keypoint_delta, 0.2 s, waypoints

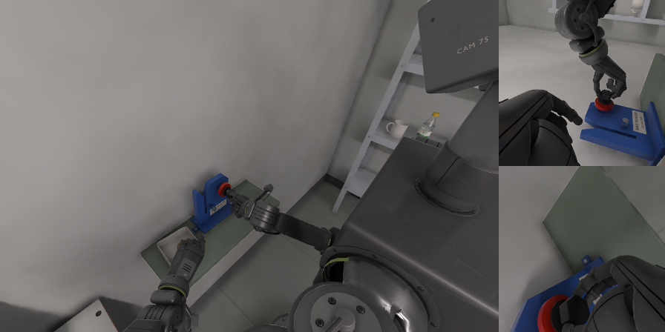R -20 576 558, -75 0 66, 27 92 30, 27, tips 12 20 104, 20 61 105, 4 59 105, -9 36 47, -18 35 43. L -115 570 343, -25 58 78, -54 58 -61, 44, tips 13 0 105, 13 -78 106, 5 -37 62, -9 -34 56, -18 -33 50. Base. Camera 715, 5 62 78, 100 -7 0

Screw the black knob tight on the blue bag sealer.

R500500500490488489510511512t501488500i500509500m501512500r500499503l500499503 L500500500502498503497503498t500500500i500500500m500500500r500500500l500500500
